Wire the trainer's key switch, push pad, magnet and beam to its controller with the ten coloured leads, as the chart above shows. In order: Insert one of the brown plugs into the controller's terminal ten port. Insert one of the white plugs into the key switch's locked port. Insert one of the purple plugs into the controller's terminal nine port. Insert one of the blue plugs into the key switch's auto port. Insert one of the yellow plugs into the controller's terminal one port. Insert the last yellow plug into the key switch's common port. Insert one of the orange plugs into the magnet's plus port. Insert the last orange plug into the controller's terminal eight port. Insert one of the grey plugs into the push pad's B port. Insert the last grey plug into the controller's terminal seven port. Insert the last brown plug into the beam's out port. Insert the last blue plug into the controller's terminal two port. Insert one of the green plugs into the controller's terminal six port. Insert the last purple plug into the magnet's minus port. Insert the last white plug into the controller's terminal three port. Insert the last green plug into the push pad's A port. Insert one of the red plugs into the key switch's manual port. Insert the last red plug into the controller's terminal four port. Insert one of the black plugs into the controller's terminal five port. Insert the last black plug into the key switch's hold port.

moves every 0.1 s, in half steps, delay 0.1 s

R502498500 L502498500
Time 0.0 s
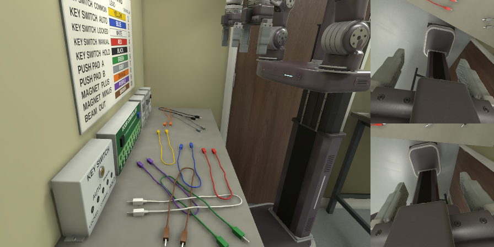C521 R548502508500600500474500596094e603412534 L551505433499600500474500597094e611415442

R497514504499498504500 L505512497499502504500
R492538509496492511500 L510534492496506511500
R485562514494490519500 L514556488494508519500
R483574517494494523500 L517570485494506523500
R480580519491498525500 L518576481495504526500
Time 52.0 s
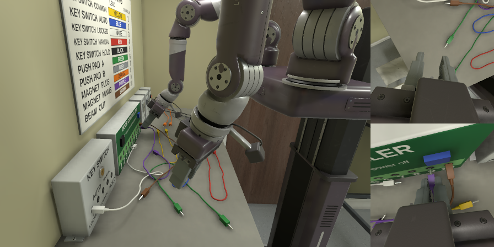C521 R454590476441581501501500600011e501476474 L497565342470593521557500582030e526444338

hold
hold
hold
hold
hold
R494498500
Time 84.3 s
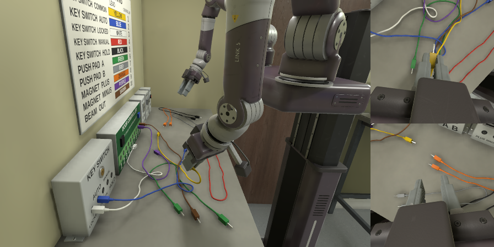C521 R496564525453582466442500582031e533450532 L501574369464582545578500562011e526459346

L433498592498436500500
L435498595498434500500
L437498589498436500500
L435498585496436502500
L426500578498442502500
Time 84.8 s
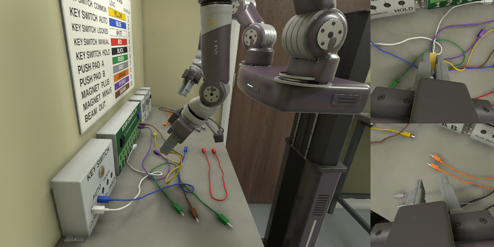C521 R496564526453582466442500582031e533450532 L481574395445582515526500596011e520459386

L421504568498450502500
L422506548500466502500
L432508527500482502500
L459504509
hold
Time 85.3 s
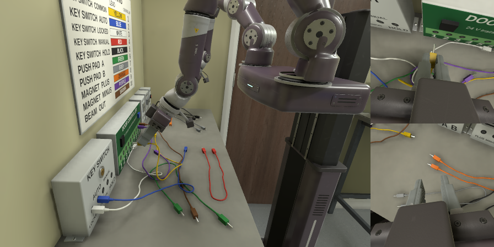C521 R496564526453582466442501582031e533450532 L463576407442582499500501600011e516463401

hold
L504498498
hold
L500504498
L496522498502500500500
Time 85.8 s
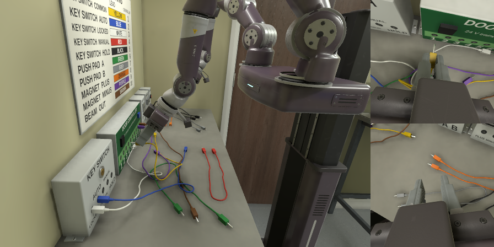C521 R496564525453582466442501582031e533450532 L463576407442581500500501600011e515463401

L494542498
L488552499
L482550499500498502500
L478538500
L476524498
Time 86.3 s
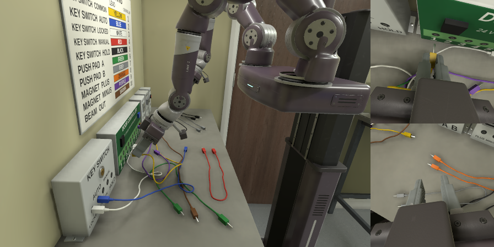C521 R496564525453582466442500582031e533450532 L459588407442581500499500600011e511473402

L478512498
L480504498
L482500497
L484498497
L488498497
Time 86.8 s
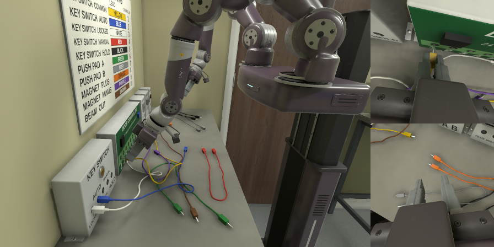C521 R496564525453582466442500582031e533450532 L453590407442581500500500600011e508478401

L492498497
hold
hold
hold
hold
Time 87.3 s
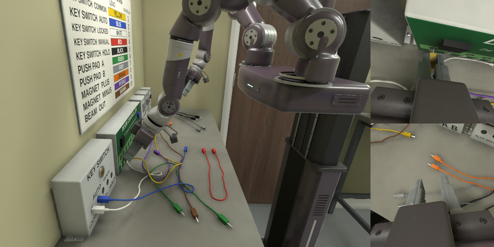C521 R496564525453582466442501582031e533450532 L452590407442581500500500600011e508478401

hold
L496498498
L490500499
L486500499
L484500497
L480500498
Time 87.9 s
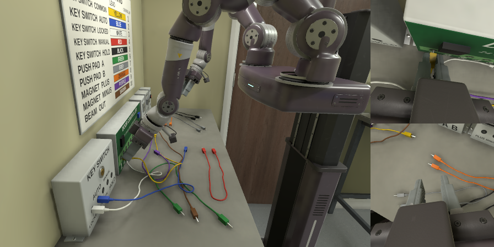C521 R496564525453582466442500582031e533450532 L451590407442582500499500600011e507479401

L478500498
L476500498
L482500497
L478500498
L474500498
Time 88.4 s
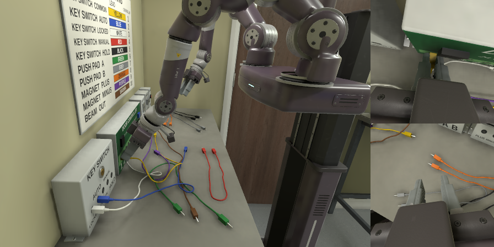C521 R497563525453582466442500582031e533450532 L450590407443582500500500600011e507479401

hold
L472500498
hold
hold
L482500497
L492500499502500506510
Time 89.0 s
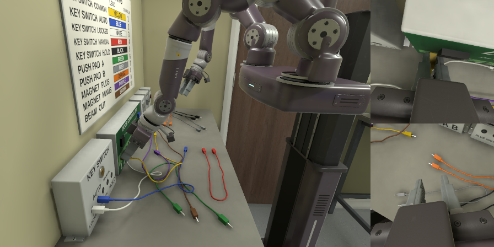C521 R497563525453581466442500582031e533450532 L450590407444583500500500600011e507479401

L494500498
hold
hold
hold
hold
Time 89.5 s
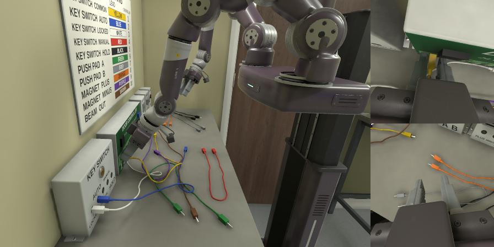C521 R496564525453582466442500582031e533450532 L449590407442581501500499600020e507479401

hold
L512484497498500500500
L528464500
L551446510498506500500
L568438527498514500504
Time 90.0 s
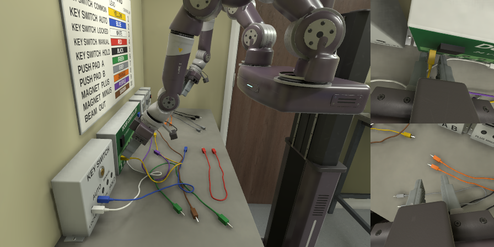C521 R495564525453582466442501582031e533450532 L453586408442581500500500600021e509475401

L571444561500534500500
L562456595500552498503
L543478617500564498500
L530492628502572498500
L528498630502576498500
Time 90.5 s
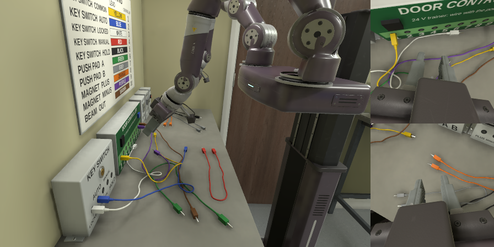C521 R496564526453582466442501582031e533450532 L467575429446581522539502592028e518462407

L530496630502576498500
L532496630502576498500
L532500626504574498503
L532512624504574498500
L531526614502568498500
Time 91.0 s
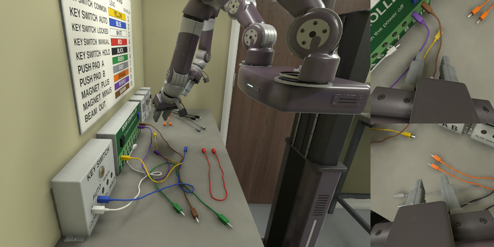C521 R496564525453582466442500582031e533450532 L474575463471582550588501548031e516465418

L524546580502550498500
L515556543502530498500
L509540517502514500500
hold
hold
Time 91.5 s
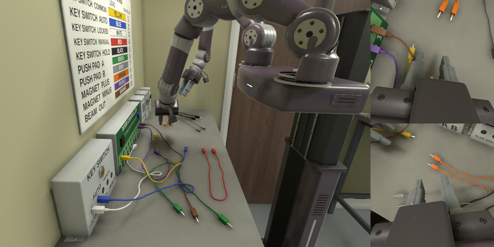C521 R496564525453582466442500582031e533450531 L477586479489582556598500518031e510477427

hold
hold
hold
hold
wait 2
L498508520500504500494
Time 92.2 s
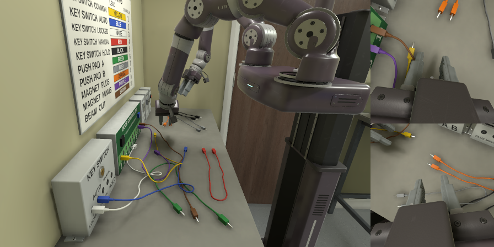C521 R496564525453582466442501582031e533450532 L478585479489582556598500518031e510477427

L491518543500506500489
L484528551500506500500
L480534548500506500500
L478536532
L477534516500502500500
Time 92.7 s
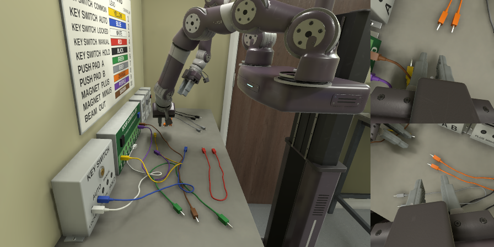C521 R496564526453582466442500582031e533450531 L473593490493582556599500513020e509490433

L472526500
L465516489
L467506483
L475502482
L485506483
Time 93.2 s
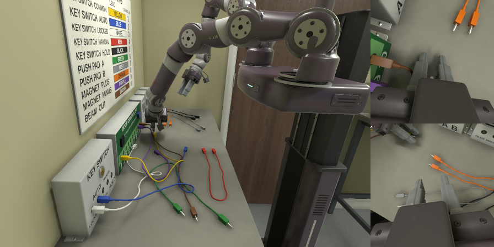C521 R496564525453582466442500582031e533450532 L465598488493582556599499513019e506498430

L495510484
L502508480
L504506472
L506502469
L508500469
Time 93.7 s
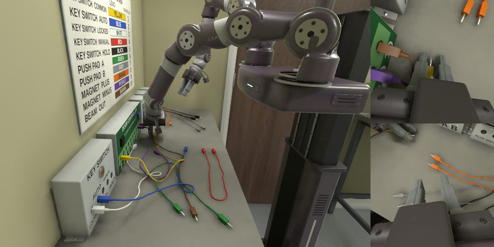C521 R496564526453582466442501582031e533450532 L465600484493582556599500512020e505499428

L506500473
L504500478502500500496
L503502486
L504504494500500500500
L504504498
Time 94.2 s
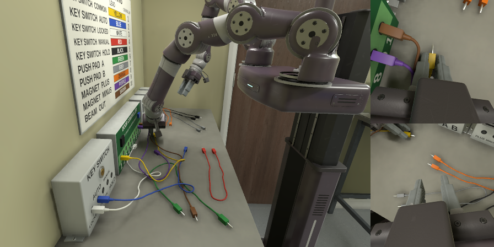C521 R496564525453582466442501582031e533450532 L465601479493582557599500512015e504497425

L504502500
hold
L504502500500500500484
hold
hold
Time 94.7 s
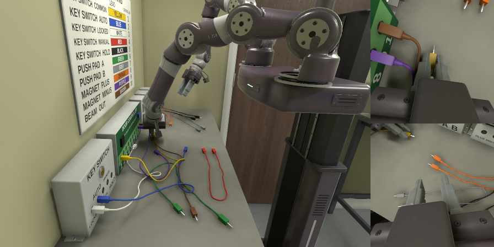C521 R496564525453582466442500582031e533450532 L465601479492582557599501513011e504498425

hold
hold
hold
hold
hold
hold
hold
L504502500
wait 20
L512468501500498500500
L526436502500496500500
L555420508500492500500
L589430509500490498500
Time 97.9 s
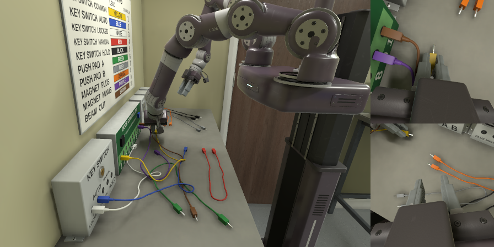C521 R495564526453582466442501582031e533450532 L467595480491582556599501515011e505490426

L611448505500486500500
L616466495500484500500
L610476465500482500500
L595482432500482498500
L571486402500482498500
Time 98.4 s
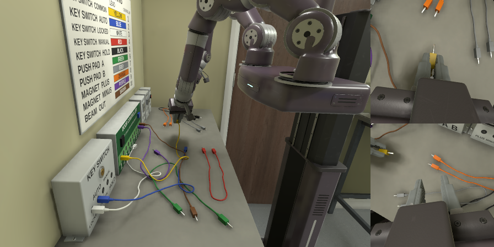C521 R496564526453582466442501582031e533450532 L495582477482582555596501530011e523469429

L549488386500484500500
L533490381500486500500
L522492378500488500500
L516494374500488500500
L512494377500488500500
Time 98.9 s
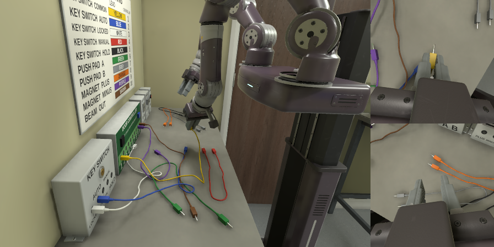C521 R496564525453582466442501582031e533450532 L505580447476582552591500542011e521464412

L510494377500488500500
L508492375500488500500
L504492375500488500500
L500492376498488500500
L498494376498490500500
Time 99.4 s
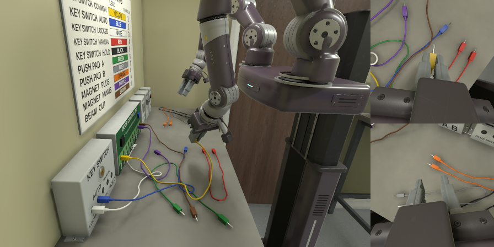C521 R496564525453582466442501582031e533450532 L507579417471581550587500550011e517463387

L496494378500490500500
L496494376500490500500
L494492374498490500500
L494492372498490500500
L492494376500488498500
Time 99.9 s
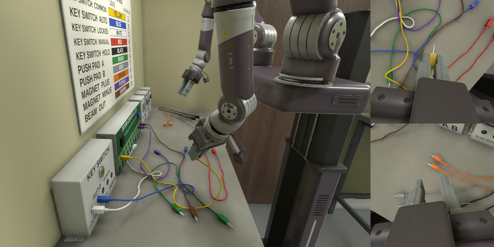C521 R496564525453582466442501582031e533450532 L506577384467581547582500557011e522461354

L485494387500484498500
L475494408498476500500
L448494452496454500500
L421494496496434498500
L411492519496424498500
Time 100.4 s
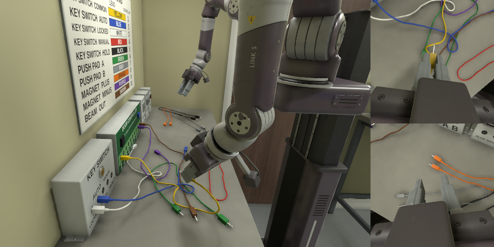C521 R496563525453582467442500582031e533450532 L499575360458582539568500574011e528460341

L409494521498424498500
L405498516498430500500
L399502512498438500500
L408506509498458500500
L424506506498478502500
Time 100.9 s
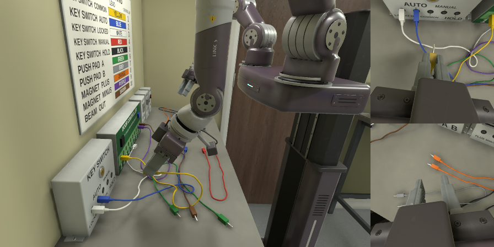C521 R496564525453582466442500582031e533450532 L471575365444583504506500600011e515460367

L456504501500492502500
hold
hold
hold
hold
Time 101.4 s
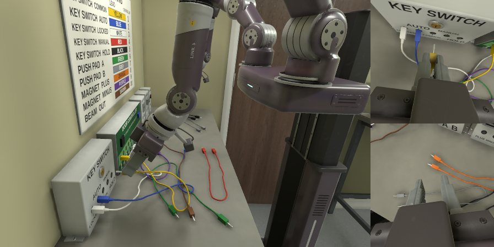C521 R496564525453582466442500582031e533450532 L463576366444583500501500600011e513462369

L496522498
L490544497
L486554495
L482550495498502500500
L478538498
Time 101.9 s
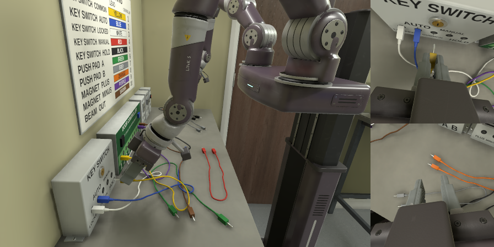C521 R496564525453582466442500582031e533450532 L461584365444583501501500600011e510469369

L476522498
L476512500
L480506500
L482502499
L484498497
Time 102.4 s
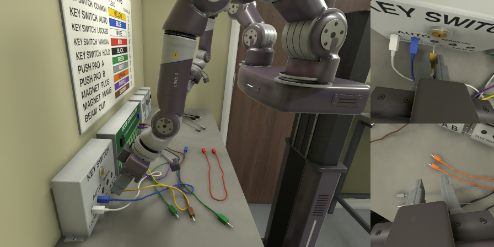C521 R496564525453582466442500582031e533450532 L454590365444583500502501600011e506476369

L490496499
hold
L496498498500500502500
hold
hold
L492498499
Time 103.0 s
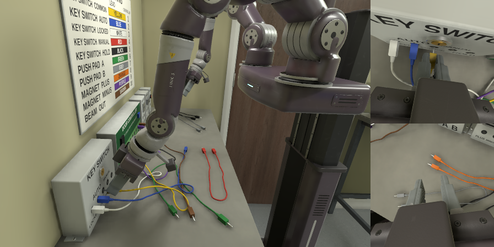C521 R496564525453582466442500582031e533450532 L452590365444583500502500600011e506477369

L486498499
L482498499
L486498499
L482498499
L480498500
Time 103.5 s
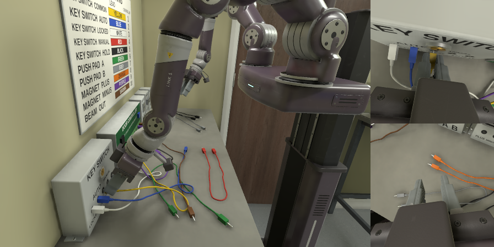C521 R496564525453582466442500582031e533450532 L451590365445583500501500600011e505478370

L478498498
L476498498
L480498498
L476498498
L474498498
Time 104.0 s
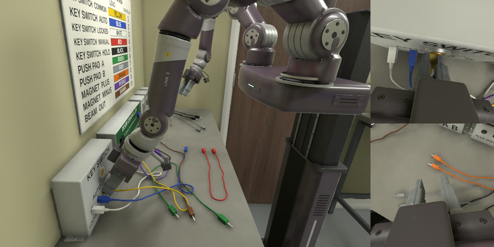C521 R496563525453582466442500582031e533450532 L449590365445584500501500600011e504478370

L472498498
hold
hold
L484498499
L492496499500500506510
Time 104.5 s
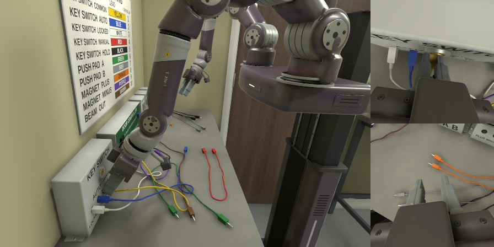C521 R497563525453582466442500582031e533450532 L449590365446584500501500600011e504478370

L494496498
L496498498
hold
hold
hold
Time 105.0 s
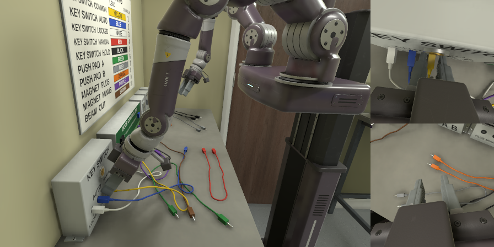C521 R496564525453582466442500582031e533450532 L449590365444583501501500600020e505478370

hold
R485514493500482500500 L510480497
R469532488500464502500 L526462498502502502500
R457548483500448502500 L555446508502504500500
R449556484500438500500 L576434520500510500503
R447558484500434500500 L588432543500524500500
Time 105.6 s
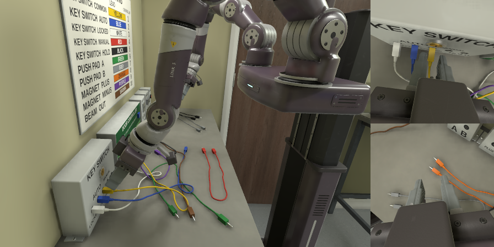C521 R488571523464582454421500562031e522462532 L456581366444582502503500600022e510466370

R449558484502434502500 L594438569502538500504
R455552488502442502500 L589450591502548500500
R463540491500456502500 L585462606502556502500
R479522494500476502500 L581466612504562502500
L583466614504564500500
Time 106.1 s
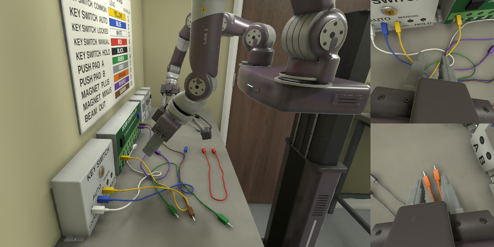C521 R476584520490582443402500518031e511480529 L477569385446582520536501593028e519453375

L585466612504562500500
L585468610504562500503
R502498498500500500500 L580470604504560500500
L569474589504552500500
L544482553502532500500
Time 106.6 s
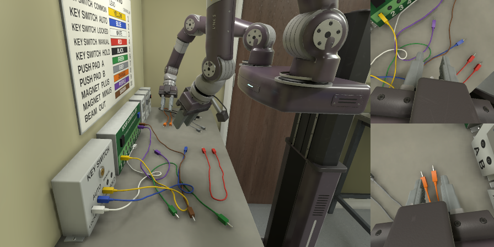C521 R475585520492582443401500514031e510481529 L497561414464582545579501561031e524445386

L520492521
R502498498
hold
hold
hold
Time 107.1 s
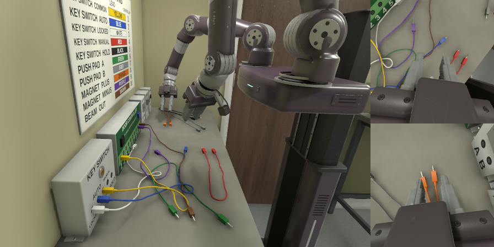C521 R475585520492582443401500514031e510481529 L502559421471582550587500550031e526443390

hold
hold
R497516484502500500494
R492536475502502500492
R494546474
R497544484
